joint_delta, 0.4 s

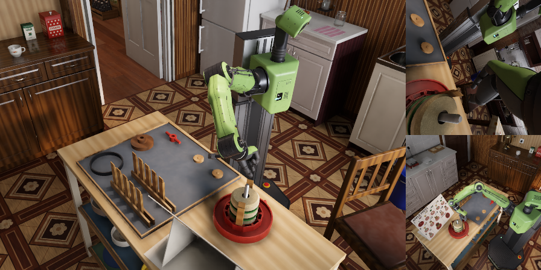R joints -41 135 73 89 13, 465 -363 200, 26 32 -91, -71 70 4, 8, tips 15 30 125, 15 63 126, 6 44 74, -10 40 66. Torso joints 609. Base. Camera 1278 -973 1093, -72 36 -59, 42 91 3

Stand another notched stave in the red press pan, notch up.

R499501499500500500t499500500i500500500m500500500r500500500 B500500501
